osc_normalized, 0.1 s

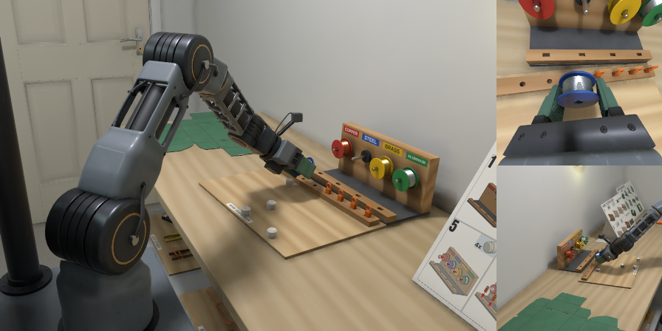R 595 286 873, 77 -17 -61, 4 -95 30, 53. Base. Camera -4 -639 1314, 40 84 -37, 90 -43 2

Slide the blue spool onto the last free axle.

[0.065, -0.032, 0.012, -0.036, -0.097, 0.026, 0.08, 0.000, 0.000, 0.000]
